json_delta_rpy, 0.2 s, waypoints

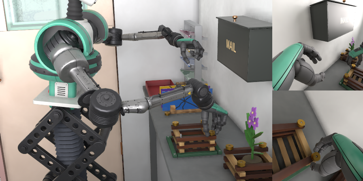R 564 -169 85, -1 -2 -100, 69 72 -2, 28, tips 15 25 124, 24 68 125, 6 69 126, -9 40 60, -22 40 54. L 519 170 291, 11 -70 -71, -85 30 -43, 32, tips 15 -23 124, 24 -71 125, 6 -70 125, -10 -40 66, -21 -39 59. Base. Camera 402 -1432 641, -8 95 -29, 100 7 -4

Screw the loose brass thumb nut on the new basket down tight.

{"right": {"position": {"x": 0.6, "y": 0.9, "z": 0.6}, "rotation": {"roll": 1.0, "pitch": 0.0, "yaw": 25.8}, "thumb": {"thumb_x": 0.1, "thumb_y": 1.9, "thumb_z": 0.0}, "index": {"index_x": 0.0, "index_y": -1.4, "index_z": 0.0}, "middle": {"middle_x": 0.0, "middle_y": -2.1, "middle_z": -0.5}, "ring": {"ring_x": -0.5, "ring_y": -0.4, "ring_z": 4.5}, "little": {"little_x": 0.5, "little_y": -0.6, "little_z": 3.4}}, "left": {"position": {"x": 0.2, "y": 0.2, "z": 0.0}, "thumb": {"thumb_x": -0.2, "thumb_y": 0.2, "thumb_z": 0.0}, "index": {"index_x": -0.1, "index_y": 0.4, "index_z": -0.4}, "middle": {"middle_x": 0.0, "middle_y": 0.4, "middle_z": 0.1}, "ring": {"ring_x": 0.0, "ring_y": 0.1, "ring_z": -0.1}, "little": {"little_x": 0.6, "little_y": -0.1, "little_z": -0.7}}, "base": {"forward": -0.1, "left": -0.1, "turn_left": 0.0}}
